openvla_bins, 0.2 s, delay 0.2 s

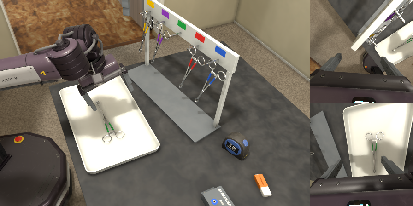R -126 -20 849, 26 64 73, -87 48 -11, 110. L -71 -325 947, -3 71 71, -28 67 -68, 110. Camera 702, 3 -71 -71

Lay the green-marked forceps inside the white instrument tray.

129 125 125 129 130 126 255 128 128 128 128 128 128 255
